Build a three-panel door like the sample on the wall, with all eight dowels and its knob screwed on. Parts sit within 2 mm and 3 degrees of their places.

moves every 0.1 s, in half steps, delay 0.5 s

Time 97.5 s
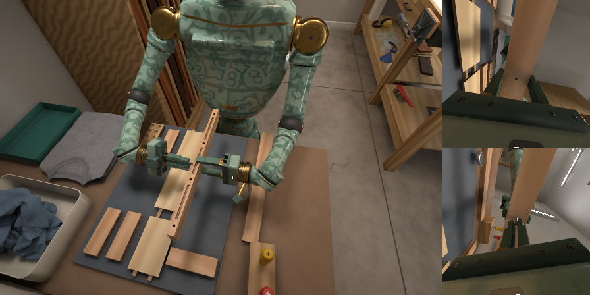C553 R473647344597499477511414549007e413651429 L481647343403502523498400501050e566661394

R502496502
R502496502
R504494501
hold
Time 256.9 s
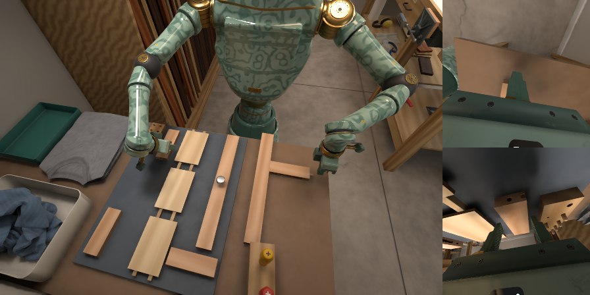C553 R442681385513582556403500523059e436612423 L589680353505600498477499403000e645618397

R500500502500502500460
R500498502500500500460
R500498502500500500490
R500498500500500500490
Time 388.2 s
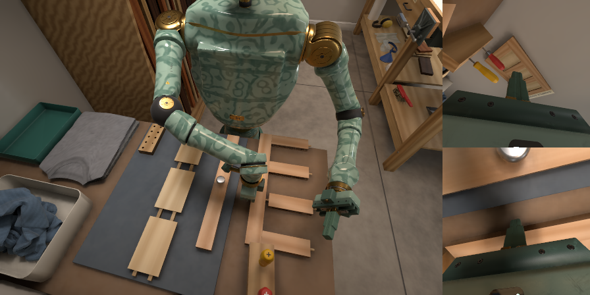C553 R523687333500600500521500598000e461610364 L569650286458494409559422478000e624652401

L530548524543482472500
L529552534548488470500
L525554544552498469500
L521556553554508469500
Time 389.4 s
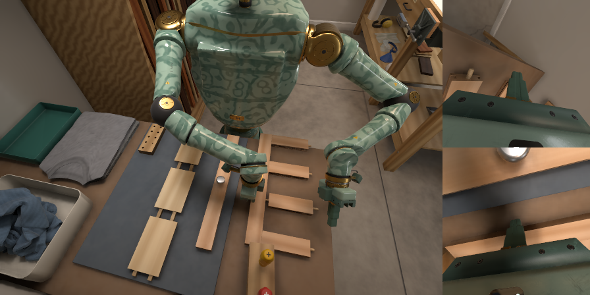C553 R523687333500600500521500598000e461610365 L584679308494581442508443419000e644620383

L498498500500502500500
hold
hold
hold
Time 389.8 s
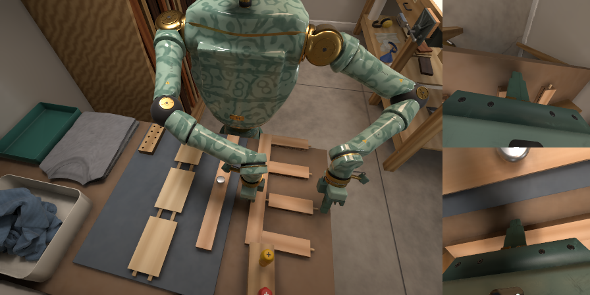C553 R523687333500600500521500598000e461610365 L585686320491594466480465409000e645617382

R502498501 L496500501
L490500502
R504500499 L488500503
R504500499 L491498504
L487498505
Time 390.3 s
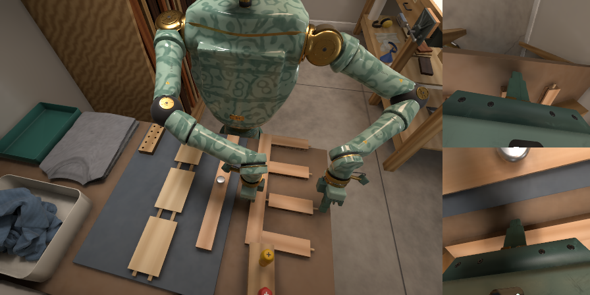C553 R523687333500600500521500598000e461610364 L584686320491594466479465409000e645617382

R506500501 L482498504
R508500500 L479500507
R510500500 L475500508
R512500499 L473500508
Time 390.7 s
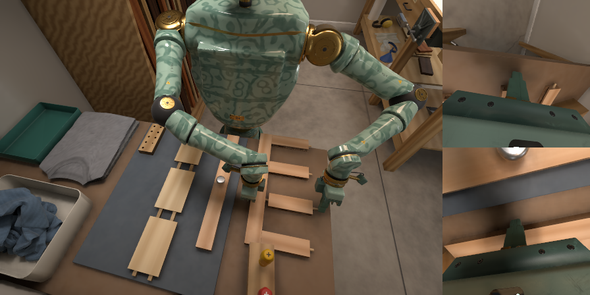C553 R523687333500600500521500598000e462610365 L583687320492594466479465409000e644619382

L471500509
R514500499 L469500509
R516500498 L469500509
L469500509
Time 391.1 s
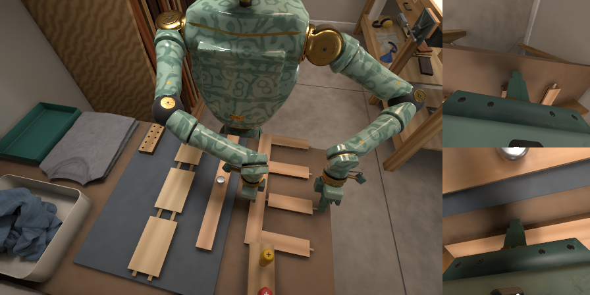C553 R523687333499600500521500598000e462610365 L583686320494594465479465409000e643620381

R518500498 L467500510
R520500497 L465500510
L465500510
R522500497 L465500510
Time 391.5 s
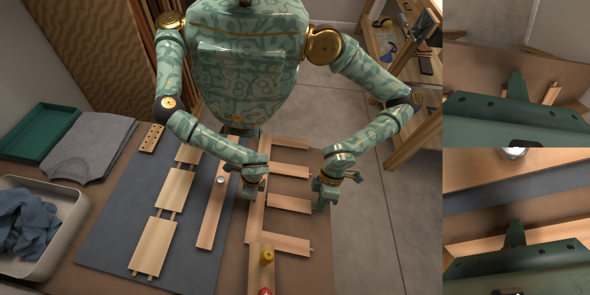C553 R523687333498600500521500598000e463610365 L581686320495593465479465409000e642621380

R524498496 L463500511
L462500511
R526498496 L458498512
R500500500500500500500 L500500500500500500500
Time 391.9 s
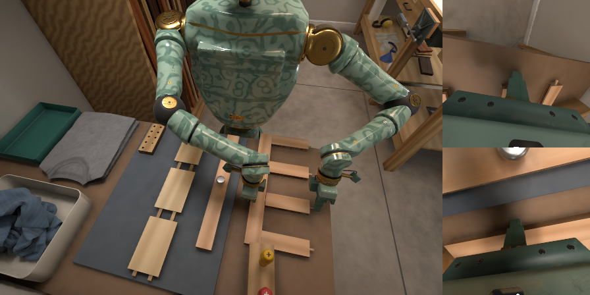C553 R523687333498600501521500598000e463610365 L579686321495593465479465409000e641623380

hold
hold
hold
hold
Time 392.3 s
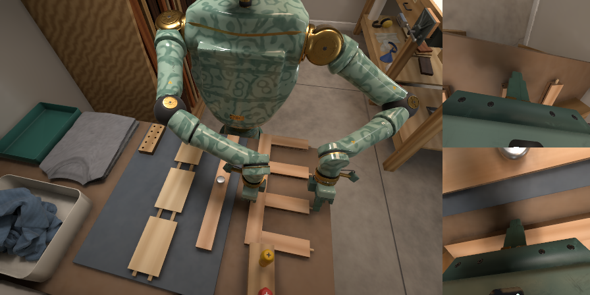C553 R523687332497600501521500598000e464610365 L579686321497593464479465409000e640624379

hold
L504482499
R500496502 L508464498
R499476502 L510450500
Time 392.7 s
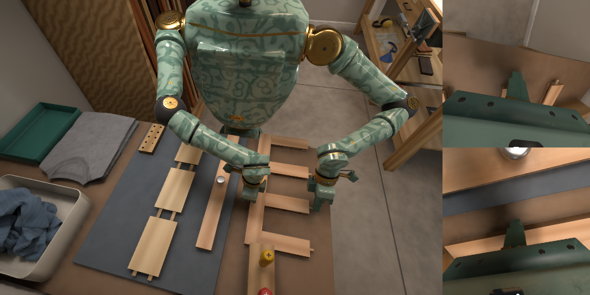C553 R523687332497600501521500598000e464610365 L579687321497593464479465409000e640624379

R496454501 L510446500
R494446501 L506448499
R494452501 L500460500
R496470501 L500476500
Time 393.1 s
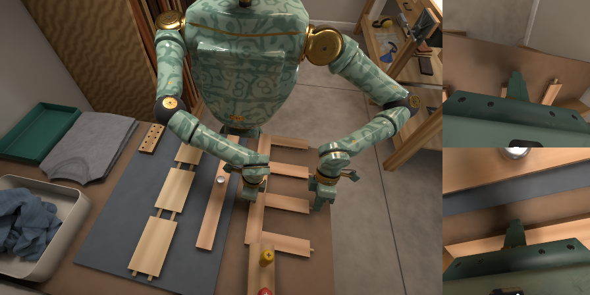C553 R523687332497600501521500598000e464610365 L580683320497593464479465409000e641621379

hold
hold
hold
R500498502 B502496500
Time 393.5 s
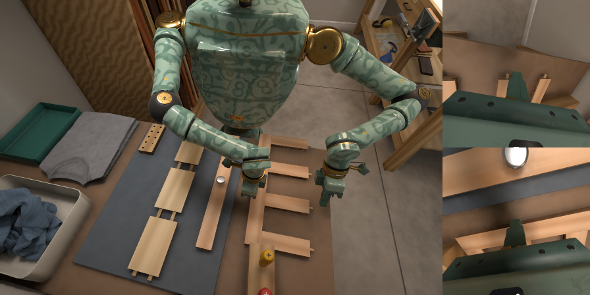C553 R522677333497600500521500598000e461603363 L581673320497593464479464409000e644616379

B507486501
B513472502
B517462502
B518459502
B517463502
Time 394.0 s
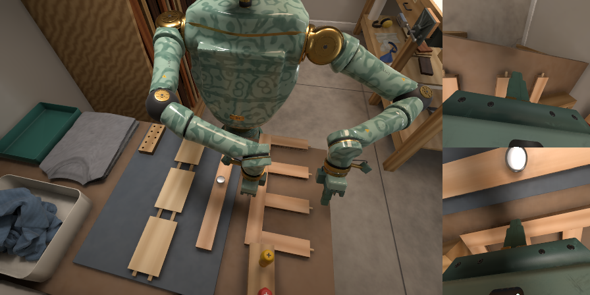C553 R522676333497600501521500598000e460603363 L581672320497593465479465409000e643615378

B513472502
hold
hold
hold
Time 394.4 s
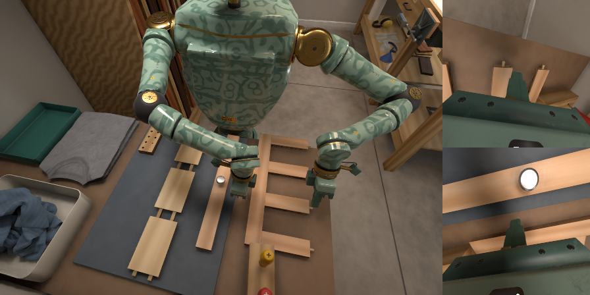C553 R509676330497600501520500598000e445603360 L568672318497593465479465409000e628615376

hold
hold
hold
hold
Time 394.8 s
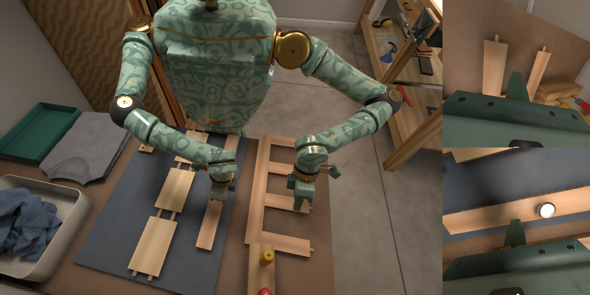C553 R499676328497600501520500598000e438603358 L558672316497593465479465409000e621615375

hold
hold
hold
R489480505 L484478500502486510540
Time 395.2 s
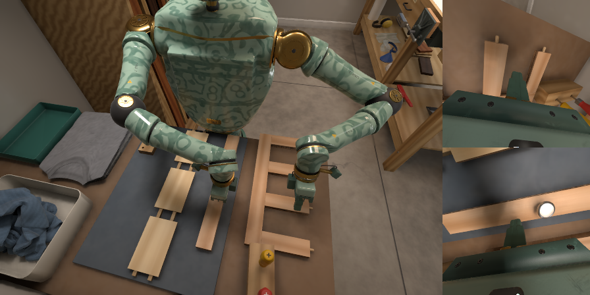C553 R499676328497600501520500598000e438603358 L559672316497593465479465409000e621615375

R472460510 L463456498507470521540
R437458520 L427448496511454530540
R406468529 L396454493514444536540
R387482536 L377464491516442533540
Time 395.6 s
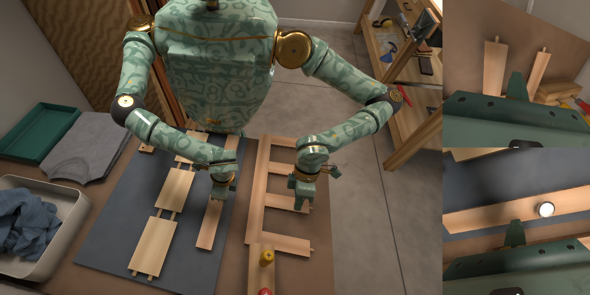C553 R500676328497600501520500598000e438603358 L559672316497593465480465409000e621615375

R382492539 L373474490515446529533
R380500539 L372482488514450526500
R380504539 L374486485513454522500
R380506539 L373490483510456518500
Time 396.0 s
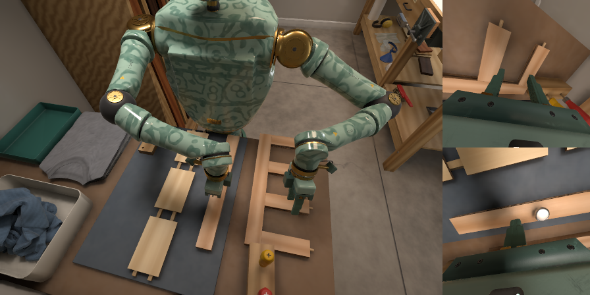C553 R491669331497600500520501598000e424596358 L548664315490594468508469405062e614620367

R380506539 L373494483505458515500e385518452
R382506541 L373500483503462514500e381516463
R382506541 L375502481501464512500e379512472
R380506541 L376506479496464509500
